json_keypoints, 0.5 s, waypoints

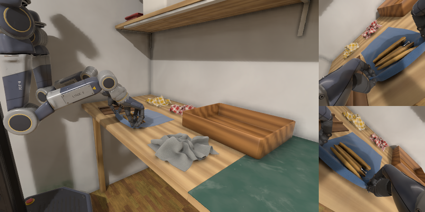R 457 -193 787, 2 0 -100, 98 22 2, 0, tips 14 39 125, 20 50 126, 4 48 126, -13 47 121, -27 49 110. L 426 16 788, 2 0 -100, -100 -8 -2, 0, tips 17 -43 122, 23 -56 125, 6 -54 123, -11 -43 56, -22 -41 51. Base. Camera 226 -893 1070, 44 86 -27, 89 -46 1
{"right": {"points": [454.7, -193.1, 907.3, 447.0, -194.7, 787.1, 466.5, -190.4, 787.5], "thumb": [14.1, 39.3, 125.5], "index": [20.0, 50.3, 125.6], "middle": [3.8, 48.3, 126.0], "ring": [-12.9, 47.4, 121.4], "little": [-27.1, 48.5, 109.5]}, "left": {"points": [423.9, 15.9, 908.0, 415.9, 14.9, 787.8, 435.8, 16.4, 788.1], "thumb": [16.7, -43.0, 121.9], "index": [23.0, -56.0, 124.8], "middle": [5.8, -53.7, 123.4], "ring": [-10.5, -42.6, 55.8], "little": [-21.8, -41.4, 51.1]}, "base": [0.0, 0.0, 0.000]}

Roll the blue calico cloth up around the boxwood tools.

{"right": {"points": [469.1, -191.2, 930.9, 460.8, -192.8, 810.8, 480.4, -188.4, 811.1], "thumb": [16.5, 60.9, 117.2], "index": [19.5, 38.5, 121.0], "middle": [4.6, 42.1, 122.6], "ring": [-12.9, 47.3, 121.4], "little": [-27.0, 48.5, 109.5]}, "left": {"points": [440.1, 18.3, 929.7, 431.1, 17.3, 809.6, 451.6, 18.8, 809.8], "thumb": [16.7, -51.0, 118.3], "index": [21.8, -49.2, 122.4], "middle": [5.2, -49.0, 121.4], "ring": [-10.8, -42.9, 55.4], "little": [-21.4, -41.4, 51.2]}}
